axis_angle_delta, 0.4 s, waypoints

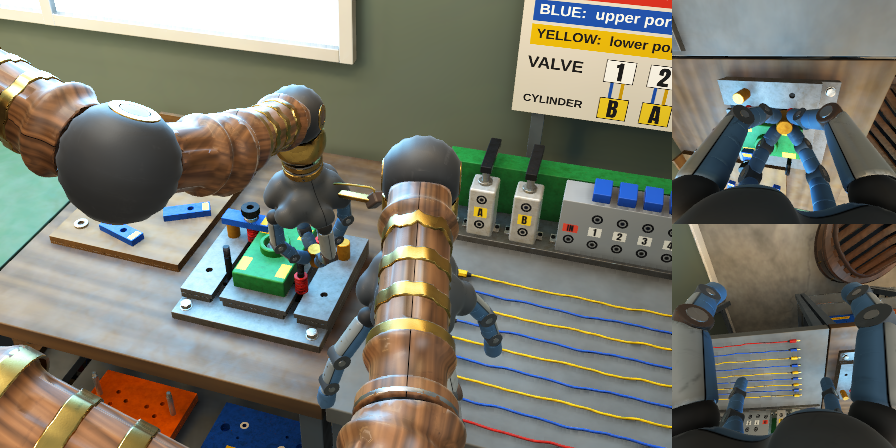R 620 -163 222, 0 0 -100, 0 100 0, 195, tips 0 -110 179, 109 0 179, 0 109 179, -109 0 179. L 617 206 129, 10 13 -99, 10 -99 -12, 18, tips 0 19 178, 18 0 178, 0 -18 177, -19 0 178. Base. Camera 328 -757 952, 25 75 -61, 94 -34 -3

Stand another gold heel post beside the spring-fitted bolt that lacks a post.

right position: 0.1 0.1 0.0; rotation: -0.63 -0.78 0.04 0.1
left position: 0.2 -1.5 -4.4; rotation: -0.51 -0.86 0.00 0.4; gripper: 0.3; thumb: 0.0 -1.3 -0.7; index: -2.1 0.2 -1.2; middle: 0.2 1.8 -1.1; ring: 2.1 -0.1 -1.2
base: 0.0 0.0 0.0
